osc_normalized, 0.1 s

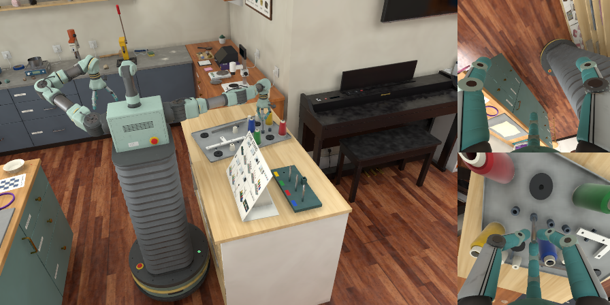R 299 -790 126, 0 0 -100, 0 100 0, 15, tips 0 -15 147, 13 7 147, -14 8 147. L 405 205 377, 0 0 -100, 0 -100 0, 142, tips 0 82 147, 71 -41 147, -71 -41 147. Base. Camera -1569 -120 1232, 80 -18 -57, -25 -97 -5

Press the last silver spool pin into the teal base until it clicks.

[0.000, 0.000, 0.000, 0.000, 0.000, 0.000, 1.00, 0.000, 0.007, -0.001, -0.009, -0.005, 0.000, 0.007, -0.005, 0.000, 0.000, 0.000, 0.000, 0.000, 0.000, 0.000, -1.00, 0.000, 0.000, 0.000, 0.000, 0.000, 0.000, 0.000, 0.000, 0.000, 0.000, 0.000, 0.000]
